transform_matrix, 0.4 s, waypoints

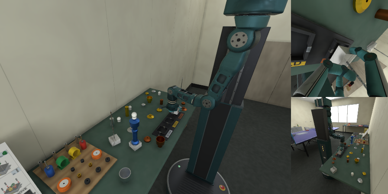R -99 -315 51, -62 1 -79, -79 2 62, 57, tips 0 30 106, 34 20 156, -35 20 156. Base. Camera 853 -27 697, -76 -45 -47, -52 86 1
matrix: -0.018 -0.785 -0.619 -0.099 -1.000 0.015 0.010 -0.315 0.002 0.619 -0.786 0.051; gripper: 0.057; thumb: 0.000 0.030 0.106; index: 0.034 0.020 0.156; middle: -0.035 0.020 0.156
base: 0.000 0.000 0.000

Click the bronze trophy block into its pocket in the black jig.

matrix: -0.021 -0.784 -0.620 -0.098 -1.000 0.017 0.011 -0.314 0.002 0.620 -0.784 0.050; gripper: 0.042; index: 0.024 0.014 0.154; middle: -0.025 0.014 0.154
